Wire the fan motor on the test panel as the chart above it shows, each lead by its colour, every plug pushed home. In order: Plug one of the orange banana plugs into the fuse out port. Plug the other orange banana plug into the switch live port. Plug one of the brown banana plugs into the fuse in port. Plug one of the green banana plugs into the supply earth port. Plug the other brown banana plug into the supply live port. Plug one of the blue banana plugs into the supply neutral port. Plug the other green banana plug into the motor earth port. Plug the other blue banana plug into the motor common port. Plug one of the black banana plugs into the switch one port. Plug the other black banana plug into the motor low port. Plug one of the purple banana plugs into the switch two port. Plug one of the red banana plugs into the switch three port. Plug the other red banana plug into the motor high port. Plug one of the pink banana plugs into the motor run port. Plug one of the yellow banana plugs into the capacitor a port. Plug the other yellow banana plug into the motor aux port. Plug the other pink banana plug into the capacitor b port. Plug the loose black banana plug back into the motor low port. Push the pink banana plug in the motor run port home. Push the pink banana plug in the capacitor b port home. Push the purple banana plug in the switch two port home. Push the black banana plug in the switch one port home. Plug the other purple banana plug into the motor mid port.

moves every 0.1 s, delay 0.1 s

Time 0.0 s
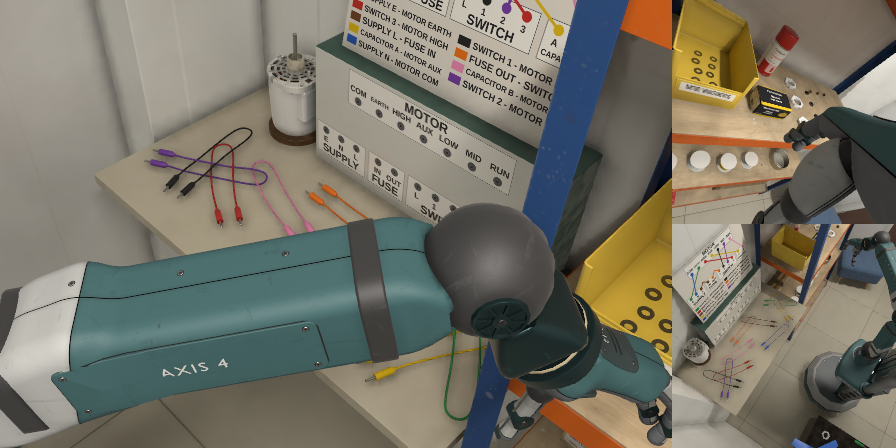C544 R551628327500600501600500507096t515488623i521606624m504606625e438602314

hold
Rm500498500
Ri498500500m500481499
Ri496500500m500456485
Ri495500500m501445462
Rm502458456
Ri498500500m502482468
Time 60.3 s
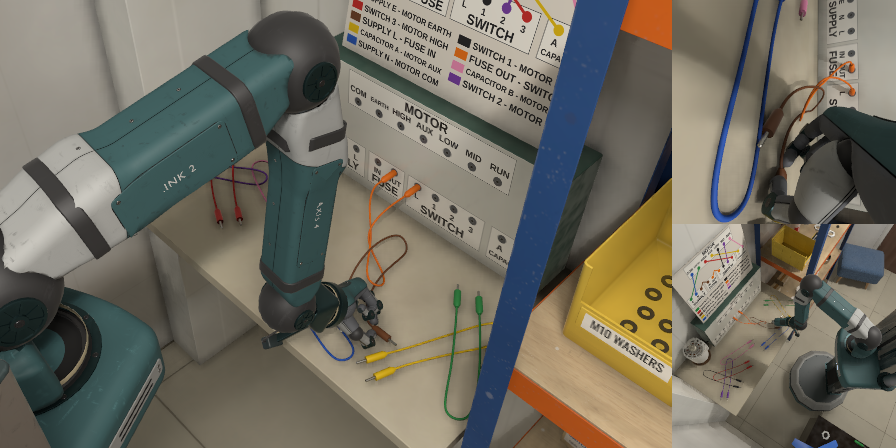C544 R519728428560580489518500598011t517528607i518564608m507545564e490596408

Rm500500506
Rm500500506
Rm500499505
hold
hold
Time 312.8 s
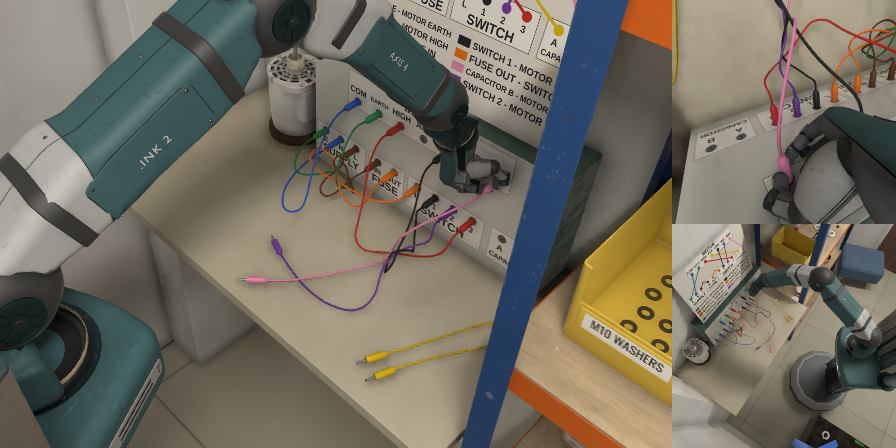C544 R565684463585552506453572550005t518533606i518561609m507544563e484578404

Rt500498501i500503499m500500507
Rt500500501m500500506
R496497500i500499500m500500506
R488492501500499500500
R476486497
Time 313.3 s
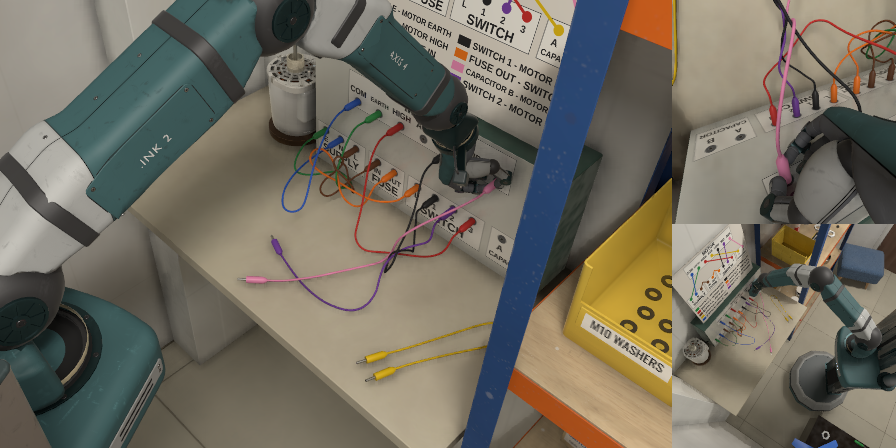C544 R562682463585552507452572550009t518530606i518564608m507544573e483576404

R464482487501499500500m500500501
R459490475504507504500
R463507465510523510500
R470522461516537516500
R475529463518545518500
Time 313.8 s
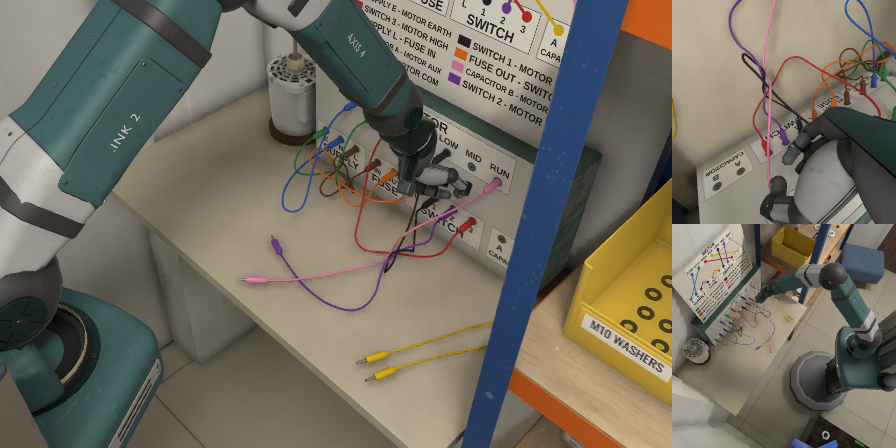C544 R544685447575565487465555576008t518530606i518564608m507544574e476563398

R478530465519547518500
R479531466520547517500
R478534465519546516500
R477539464518543515500
R478541465514535512500
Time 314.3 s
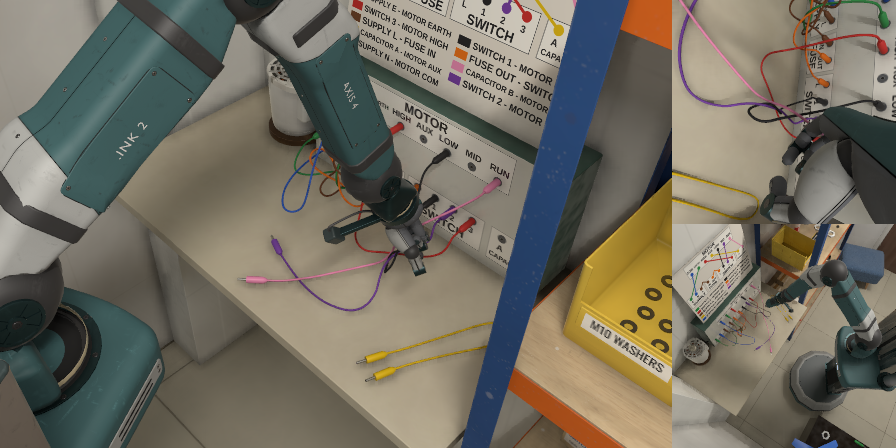C544 R532701430536588469520525595008t518530606i518564608m507544574e481566396

R481540471508521507500
R486534478503510503500
R490526484
R494516490500501500500
R497507495
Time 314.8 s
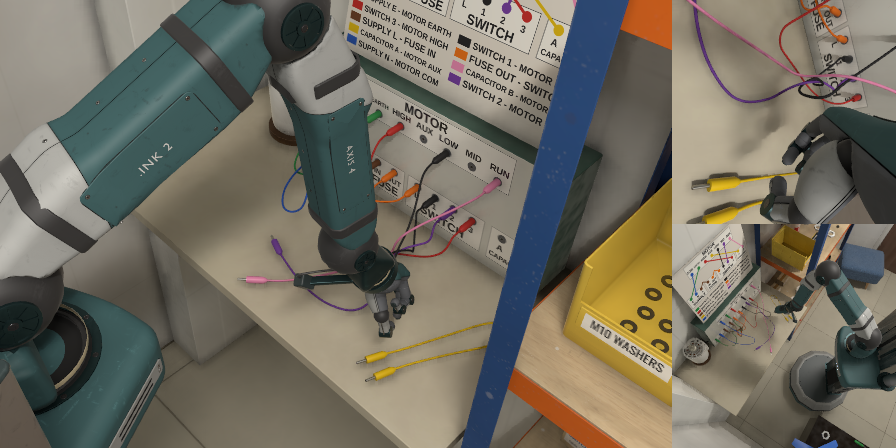C544 R525717419523592469538521590008t518530606i518564608m507544574e488576397

hold
R500500500
hold
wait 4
R498501499500495496500t499496500i499504500
R496502498499490491500
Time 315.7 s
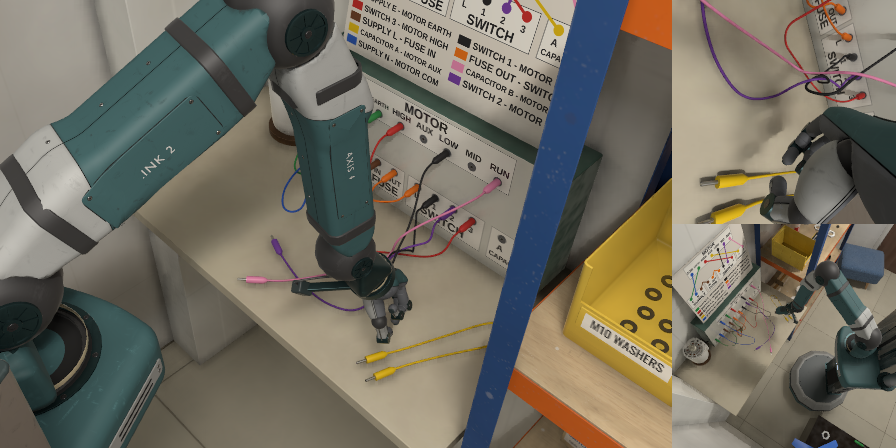C544 R525718419526592469537520591009t518530606i518565608m507544574e489576397

R493504496498483485500i500503500
R491505494496479480500
R490507493495477477500
R491508493494479476500
R493514495495484481500
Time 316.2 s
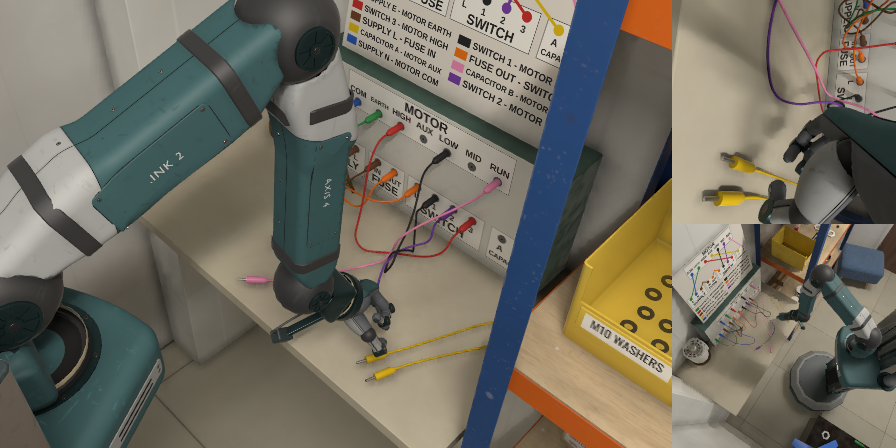C544 R521720416567571481508519598014t517527606i517567608m507544574e491585401

R496520496497490488500
R498520498498496494500
R500514500
R501507506501499499500
R502503511502499500500
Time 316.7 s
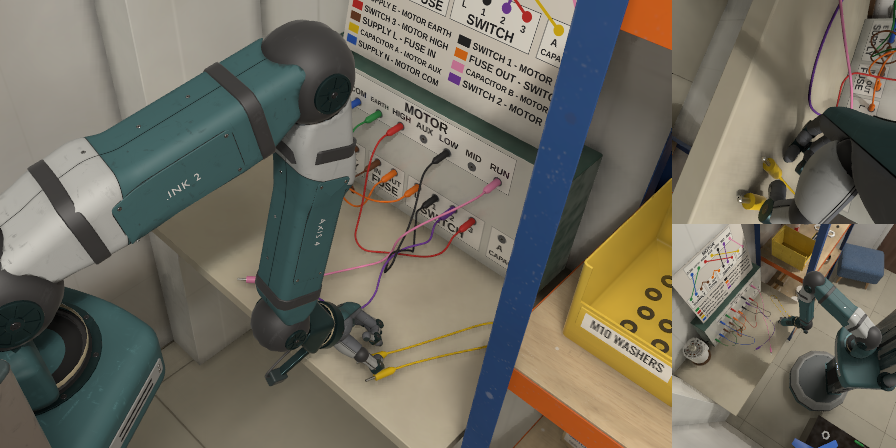C544 R521727416574565484503520598014t517527606i517567608m507544574e494597404

R502502512506502500500
R501503510511505499500
R501503508514507499500
R501503506513506499500
R500503504508504499500
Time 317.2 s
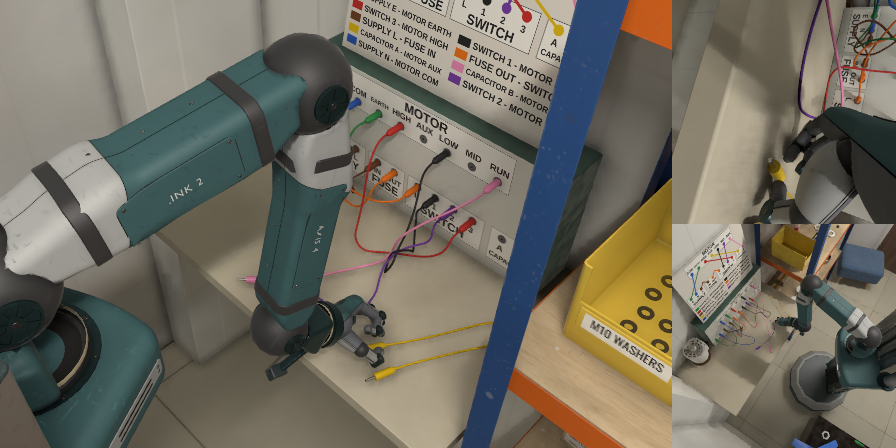C544 R522728421574567490511503599014t517526606i518567607m507544574e494602406

hold
hold
R500501500500500500500t501500500i499501501
Ri499502501
R497501500
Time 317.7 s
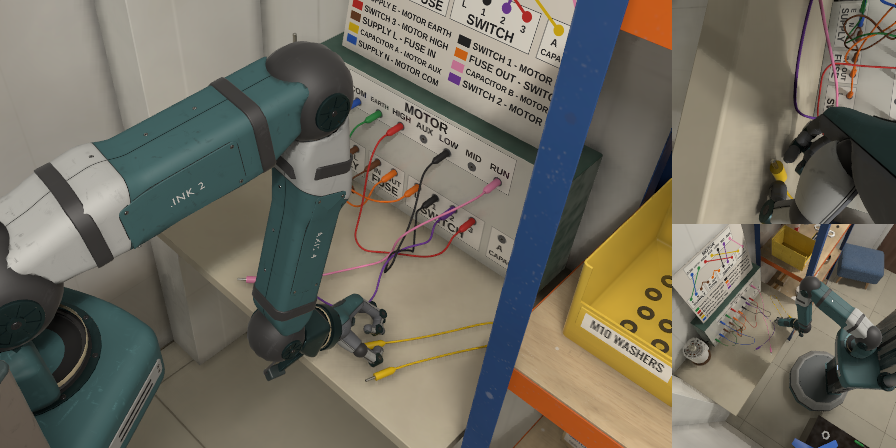C544 R522729422574567491512500599014t516526606i517567608m507544574e494603406

R494501501500499500500t502500500
hold
R498502500
hold
hold
Rt501505501i500495500
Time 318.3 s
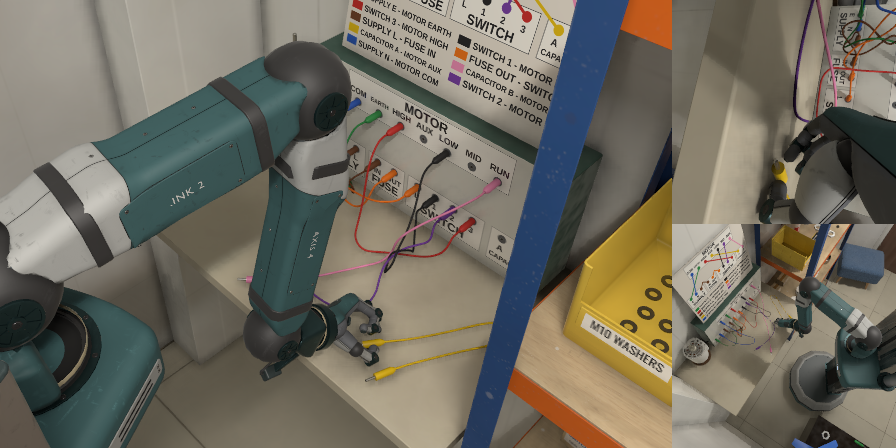C544 R520729422574567492511499599014t517527606i517568608m507544574e493604407

Ri501495500
Rt501504500
R500503499i501494500
Rt501501500
Rt501497500i501495500
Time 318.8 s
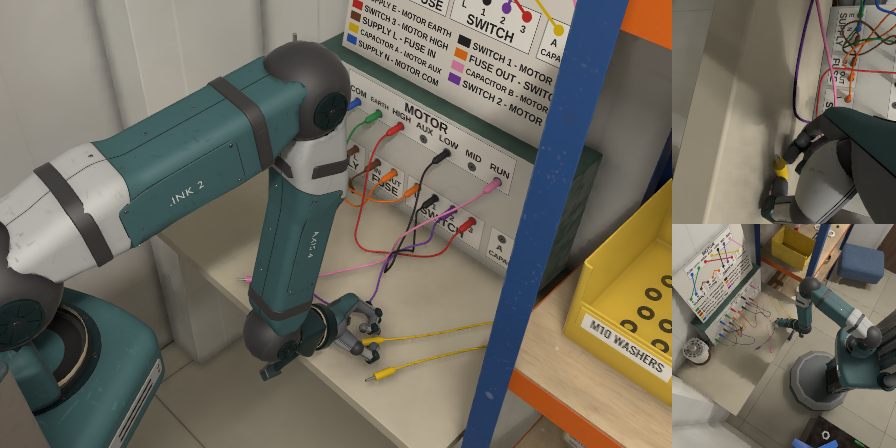C544 R520729422574567492511499599008t517531606i518564608m507544574e493604407

Ri501495500
Ri501495500
Rt500498500i501495500
Ri501495500
Ri501495500
Ri501495500
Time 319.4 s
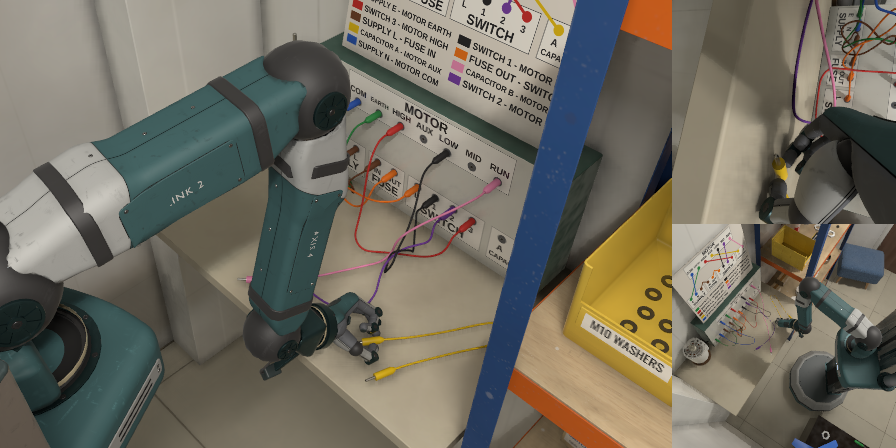C544 R520728422574567492511499599008t517528606i519558608m507544574e493604407

Ri500495500
Ri500495500
Ri500495500
Rt500502500i500499499
Rt501504499i501497498m500500498
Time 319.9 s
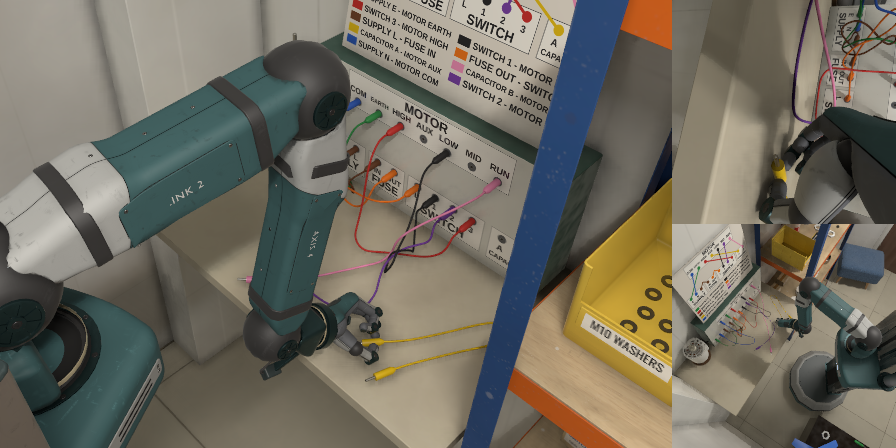C544 R520728422574567492511499599006t517528606i519554608m507544574e493603407

Rt501507498i501495497m500500497
Rt501505498m500500497
Ri501494498m500500497
R500503499500502504500m500500497
R500503499501506511500t500502499m500500497
